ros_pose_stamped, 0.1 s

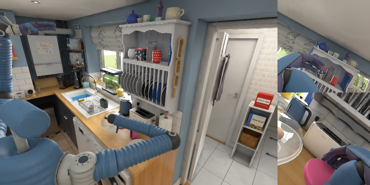R 628 -343 163, 26 -1 -97, 78 -59 21, 93, tips 16 -24 140, 25 85 144, 6 83 142, -10 78 137. L 457 79 992, -14 -98 -11, -94 17 -31, 116, tips 15 27 139, 23 -111 142, 6 -111 142, -11 -111 137. Camera -446 -518 935, 93 2 -36, 3 -100 2
right_pose: {position: {x: 0.6283, y: -0.3434, z: 0.1632}, orientation: {x: 0.885, y: 0.447, z: 0.114, w: 0.063}}
right_gripper: {position: 0.0934}
right_thumb: {thumb_x: 0.0156, thumb_y: -0.0241, thumb_z: 0.1399}
right_index: {index_x: 0.0249, index_y: 0.0852, index_z: 0.1444}
right_middle: {middle_x: 0.0057, middle_y: 0.0833, middle_z: 0.1423}
right_ring: {ring_x: -0.0103, ring_y: 0.0784, ring_z: 0.1370}
left_pose: {position: {x: 0.4573, y: 0.0794, z: 0.9915}, orientation: {x: 0.395, y: -0.633, z: 0.510, w: 0.428}}
left_gripper: {position: 0.1162}
left_thumb: {thumb_x: 0.0151, thumb_y: 0.0268, thumb_z: 0.1388}
left_index: {index_x: 0.0231, index_y: -0.1109, index_z: 0.1422}
left_middle: {middle_x: 0.0060, middle_y: -0.1108, middle_z: 0.1421}
left_ring: {ring_x: -0.0106, ring_y: -0.1115, ring_z: 0.1375}

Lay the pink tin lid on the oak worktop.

right_pose: {position: {x: 0.6133, y: -0.3255, z: 0.1258}, orientation: {x: 0.908, y: 0.407, z: 0.092, w: 0.033}}
right_gripper: {position: 0.0786}
right_thumb: {thumb_x: 0.0154, thumb_y: -0.0191, thumb_z: 0.1419}
right_index: {index_x: 0.0242, index_y: 0.0806, index_z: 0.1442}
right_middle: {middle_x: 0.0059, middle_y: 0.0804, middle_z: 0.1415}
right_ring: {ring_x: -0.0100, ring_y: 0.0764, ring_z: 0.1366}
left_pose: {position: {x: 0.4576, y: 0.0788, z: 0.9931}, orientation: {x: 0.394, y: -0.633, z: 0.510, w: 0.428}}
